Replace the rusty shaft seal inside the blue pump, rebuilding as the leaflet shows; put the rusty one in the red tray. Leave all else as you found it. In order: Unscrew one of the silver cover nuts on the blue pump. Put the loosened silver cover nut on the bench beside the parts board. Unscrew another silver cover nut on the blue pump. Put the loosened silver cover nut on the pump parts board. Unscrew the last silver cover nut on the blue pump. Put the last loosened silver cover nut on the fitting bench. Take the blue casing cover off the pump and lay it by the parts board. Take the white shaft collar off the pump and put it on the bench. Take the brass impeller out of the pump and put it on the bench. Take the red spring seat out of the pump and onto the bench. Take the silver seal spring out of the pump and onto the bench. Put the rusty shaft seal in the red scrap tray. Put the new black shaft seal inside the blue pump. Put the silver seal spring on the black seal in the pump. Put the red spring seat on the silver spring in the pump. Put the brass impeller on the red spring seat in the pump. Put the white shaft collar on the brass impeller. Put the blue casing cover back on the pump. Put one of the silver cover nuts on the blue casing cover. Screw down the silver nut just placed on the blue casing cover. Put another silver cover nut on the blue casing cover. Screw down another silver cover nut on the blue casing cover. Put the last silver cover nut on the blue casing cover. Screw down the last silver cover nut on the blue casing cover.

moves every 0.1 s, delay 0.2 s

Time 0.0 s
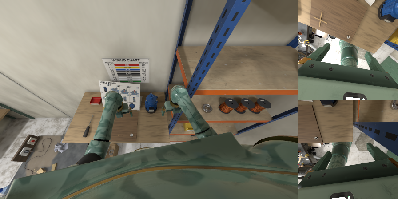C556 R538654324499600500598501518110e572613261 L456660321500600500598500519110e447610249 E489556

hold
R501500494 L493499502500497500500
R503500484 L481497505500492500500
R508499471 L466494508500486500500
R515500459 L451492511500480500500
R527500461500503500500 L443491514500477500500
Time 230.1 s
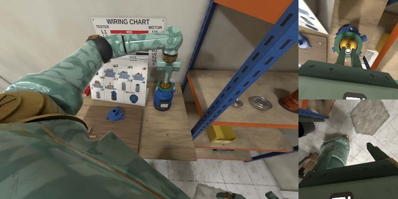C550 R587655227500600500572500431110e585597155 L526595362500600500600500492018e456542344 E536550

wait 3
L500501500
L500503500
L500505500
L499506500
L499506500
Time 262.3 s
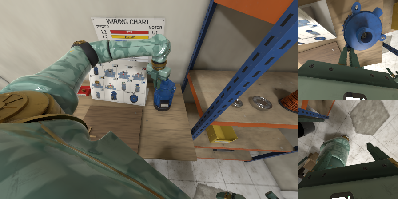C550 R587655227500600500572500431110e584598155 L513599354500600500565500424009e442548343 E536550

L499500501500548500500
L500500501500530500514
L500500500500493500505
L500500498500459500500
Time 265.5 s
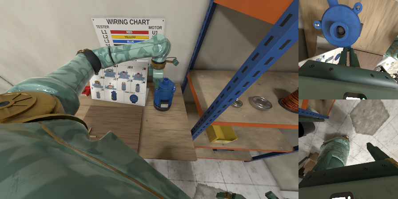C550 R587656227500600500572500431110e584598155 L513599355500600500500500400010e442552342 E536550

L501500498500442500500
L501500498500453500500
L500499499500471500486
L499499500500507500500
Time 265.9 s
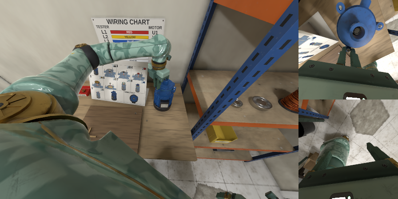C550 R587656227500600500572500431110e584598155 L513599354500600500578500438014e442547343 E536550

L499499500500541500500
L499499501500557500500e500514498
L499499502500558500500
L499499501500547500500
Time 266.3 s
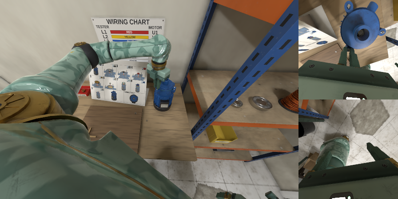C550 R587656227500600500572500431110e584598155 L513599354500600500547500412009e442550342 E536550

L499499501500529500514
L500499500500493500505
L500500498500459500500
L501500498500442500500
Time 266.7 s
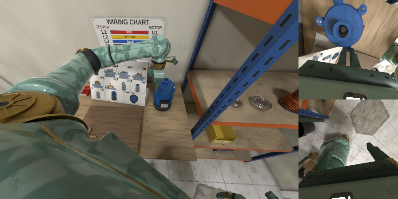C550 R587656227500600500572500431110e584598155 L513599355500600500504500400023e442552342 E536550

L501500498500442500500
L501499498500453500500
L500499499500471500486
L499499500500507500500
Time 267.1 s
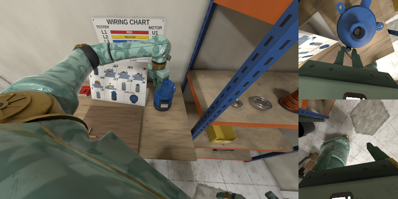C550 R587656227500600500572500431110e584598155 L513599354500600500579500438014e442547343 E536550

L499499501500541500500
L499499501500557500500e501513499
L499499502500558500500
L499499502500547500500
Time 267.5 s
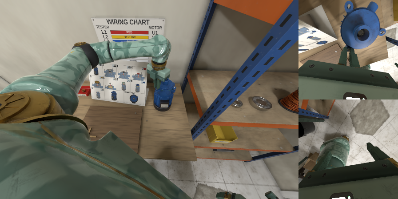C550 R587656227500600500572500431110e584598155 L513599354500600500547500412009e442549342 E536550

L499499501500529499515
L500499500500493500505
L500500499500459500500
L501500498500443500500
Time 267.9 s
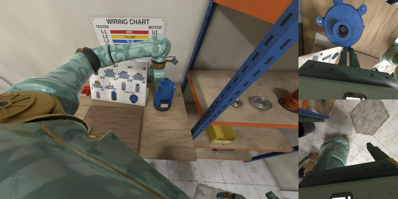C550 R587655227500600500572500431110e584598155 L513599354500600500505500400023e442551342 E536550

L501499497500442500500
L501499498500453500500
L500500499500471500486e501498500
L499500500500507500500
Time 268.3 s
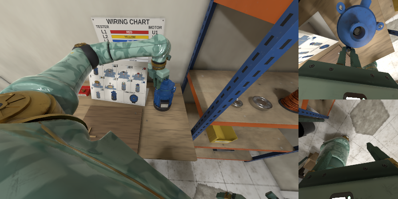C550 R587655227500600500572500431110e584598155 L513599354500600500574500433014e442547343 E536550

L499500501500541500500
L498500501500557500500
L499500502500558500500
L499500502500547500500
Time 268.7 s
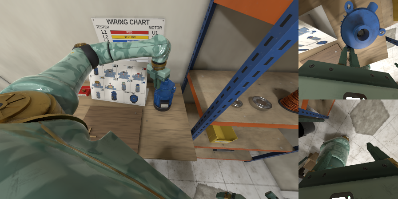C550 R587656227500600500572500431110e584598155 L513599354500600500556500417009e442550343 E536550

L499500501500529500514
L499500500500493500505
L500500499500459500500
L501499498500443500500e499493501
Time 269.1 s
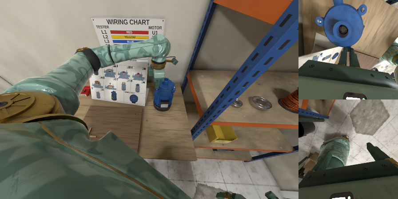C550 R587656227500600500572500431110e584598155 L513599355500600500505500400022e442552342 E536550

L501499498500443500500
L501500498500453500500
L500500499500471501486
L499499500500507500500
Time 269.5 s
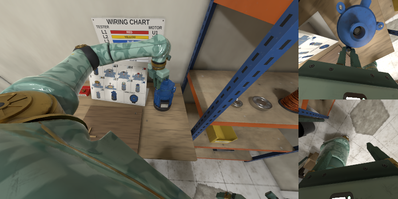C550 R587656227500600500572500431110e584598155 L513599354500600500579500438014e442548343 E536550

L499499501500541500500
L499499501500557500500
L499499502500558500500
L499499502500547499500
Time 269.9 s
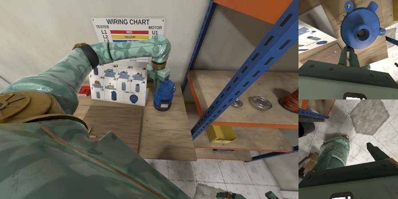C550 R587656227500600500572500431110e584598155 L513599354500600500547500412009e442550342 E536550

L499499501501529499514
L500499500501493500505
L500500498500459501500
L501500498500442500500
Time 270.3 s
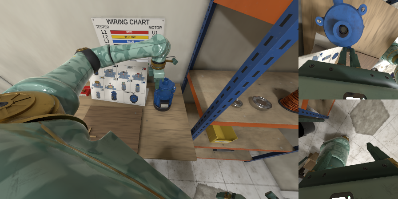C550 R588656227500600500572500431110e585598155 L513599354500600500511500401023e442552342 E536550

L501500498500442500500
L500499499500454500500e500495501
L500499499500472500500
L500500500500507500485
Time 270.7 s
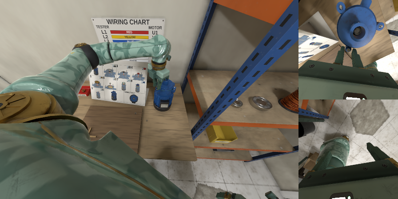C550 R587656227500600500572500431110e584598155 L513599354500600500574500433023e442547343 E536550

L499499501500541500500
L499500501500557500500
L499500502500557500500
L499499502500547500500
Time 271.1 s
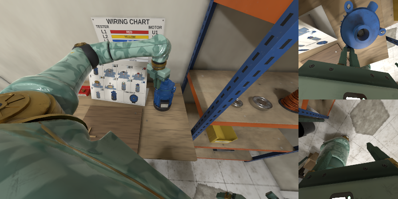C550 R587655227500600500572500431110e584597155 L513599354500600500556500417009e442550342 E536550

L499499501500529500514
L500500500500493500505
L500500498500459500500
L501499498500443500500
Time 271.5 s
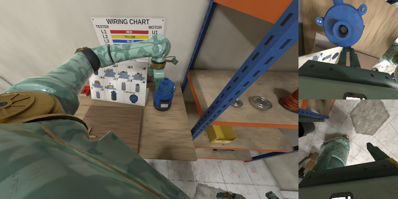C550 R587655227500600500572500431110e584597155 L513599354500600500505500400023e442551342 E536550

L501499498500442500500
L500500498500453500500e499496500
L500500499500471500486
L500500500500507500500
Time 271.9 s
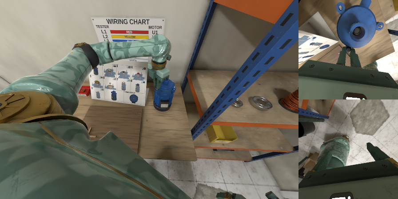C550 R587655227500600500572500431110e584597155 L513599354500600500574500433014e442547343 E536550

L499500501500541500500
L499500502500557500500
L499499502500558500500
L499499502500547499500
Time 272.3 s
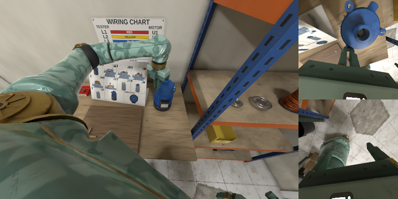C550 R587656227500600500572500431110e584598155 L513599354500600500547500412009e442550342 E536550

L500499501500533499500
L500499501501518500500
hold
hold
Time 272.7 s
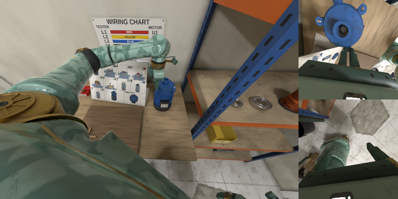C550 R587655227500600500572500431110e584598155 L513599354500600500498500400009e442553342 E536550

L500499499500475500515
L500500498500450500505
L501500498500441500500
L501499498500442500500
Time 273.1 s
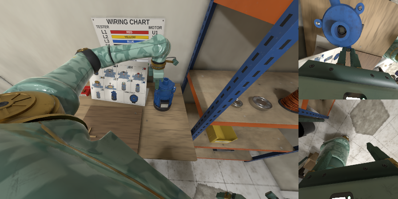C550 R587656227500600500572500431110e584598155 L513599354500600500531500405016e442550342 E536550

L500499499500453500500
L500500499500471500486
L500500500500507500500e501504500
L499500500500541500500
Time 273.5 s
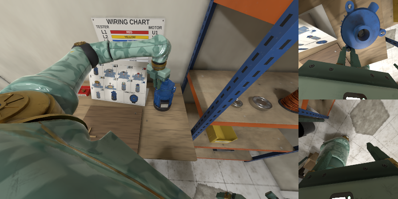C550 R587656227500600500572500431110e584598155 L513599354500600500584500445009e442546343 E536550

L499500501500557500500
L499500501500559500500
L499500501500548500500
L499500501500529500514
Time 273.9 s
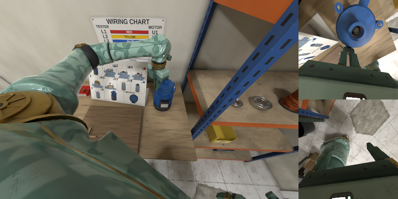C550 R587655227500600500572500431110e584598155 L513599354500600500527500404009e442550342 E536550

L500500500500492500505
L500500499500459500500e498496500
L500499498500443500500
L501499498500442500500
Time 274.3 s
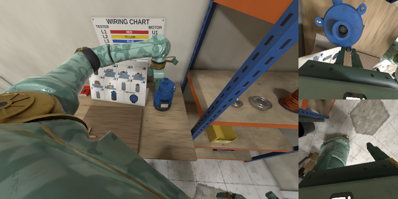C550 R587655227500600500572500431110e584597155 L513599354500600500521500402014e442551342 E536550

L501499498500453500500
L501500499500471500486
L500500500500508500500
L499500501500541500500
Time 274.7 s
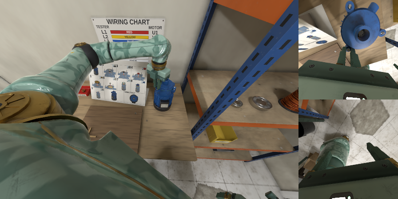C550 R587656227500600500572500431110e584598155 L513599354500600500582500442010e442547343 E536550

L499500501500557500500
L499500502500558500500
L499500502500547500500
L499500501500529500514
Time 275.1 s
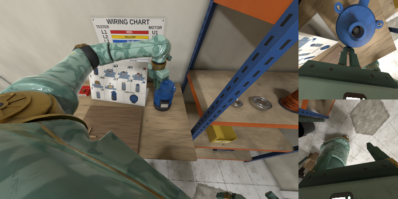C550 R587656227500600500572500431110e584598155 L513599354500600500537500407009e442550342 E536550

L500500500500493500505
L500500498500459500500e500495501
L501499498500443500500
L501499498500442500500
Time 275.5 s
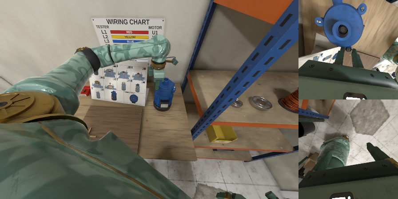C550 R587656227500600500572500431110e584598155 L513599354500600500521500402014e442551342 E536550

L501499498500453500500
L500500499500471500486
L499500500500507500500
L499500501500541500500
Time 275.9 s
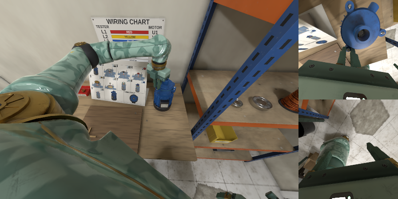C550 R587655227500600500572500431110e585598155 L513599354500600500584500445009e442547343 E536550

L499500501500557499500
L499500502500558499500
L499500502500547500500e501512498
L499499501500529500514
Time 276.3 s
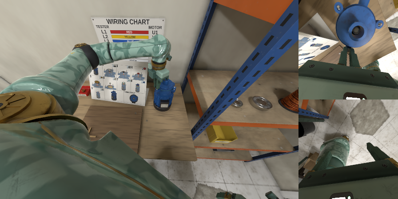C550 R587655227500600500572500431110e585598155 L513599354501600500527500404009e442550342 E536550

L500500500501493500505
L500500499501459500500
L501499498500443500500
L501499498499442500500
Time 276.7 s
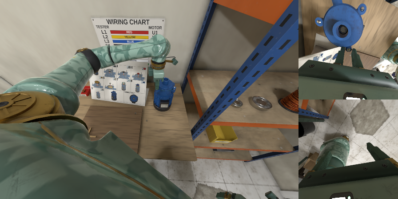C550 R588656227500600500572500431110e584598155 L513599354500600500520500402023e442551342 E536550

L501499498500453500500
L500500499500471500500
L499500500500507500486
L498500501500541500500
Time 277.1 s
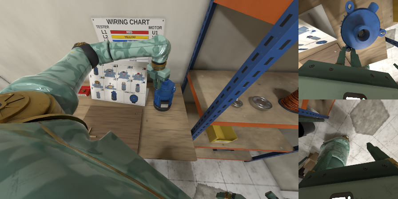C550 R587656227500600500572500431110e584598155 L513599354500600500582500442014e442547343 E536550

L499499501500557500500e502513499
L499499502500558500500
L499499501500547500500
L499499501500529500514
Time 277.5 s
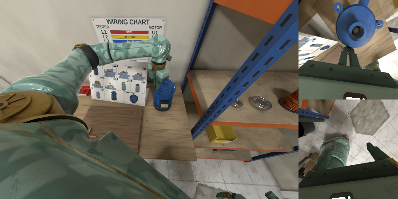C550 R587655227500600500572500431110e584598155 L513599354500600500537500407009e442551342 E536550

L500499500500493500505
L500500498500459500500
L501500498500443500500
L501500498500443500500
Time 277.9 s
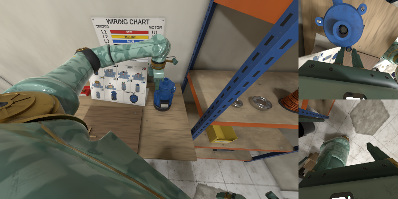C550 R587655227500600500572500431110e585598155 L513599354500600500521500402014e442550342 E536550

L501500499500454500500
L500500499500471500486
L499500499500507500500
L498500500500541500500e501510499
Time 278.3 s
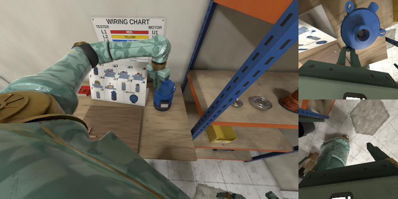C550 R587655227500600500572500431110e584598155 L513599354500600500582500442010e442546343 E536550

L498500501500557500500
L498500501500558500500
L499500501500548500500
L499499501500534500500
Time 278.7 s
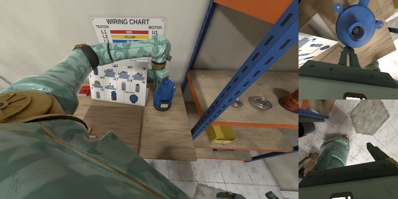C550 R587655227500600500572500431110e584598155 L513599354500600500537500407009e442551342 E536550

L499499501500517500500
hold
L499499500500501500500
hold
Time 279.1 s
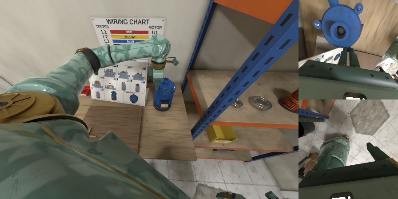C550 R587655227500600500572500431110e584598155 L513599354500600500496500400009e442552342 E536550

hold
L499499500500499500515
L499499500500499500510
hold
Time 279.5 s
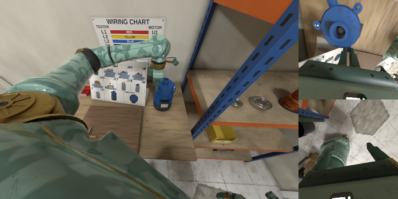C550 R587655227500600500572500431110e584598155 L513599354500600500496500400017e442552342 E536550

hold
hold
hold
hold
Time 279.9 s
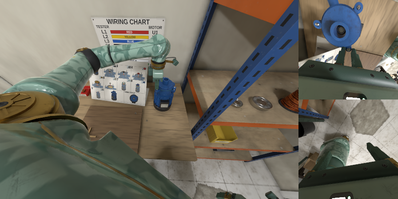C550 R587655227500600500572500431110e584598155 L513599354500600500496500400019e442552342 E536550

L500500500
L500497500
L500491500
L494486497
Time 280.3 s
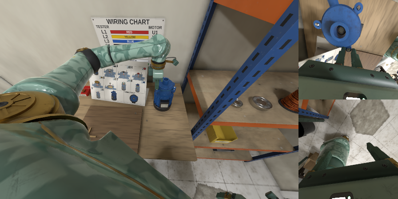C550 R587655227500600500572500431110e584598155 L513598355500600500496500400019e442552342 E536550

L483485492
L472498488500499500500
L465521485
L464540484
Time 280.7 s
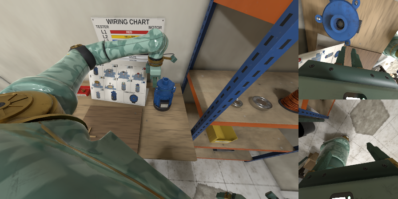C550 R587655227500600500572500431110e584598155 L504596351501600500497500400019e435549341 E536550

L467549485500499500500
L470552486500498500505
L471552487
L471550487
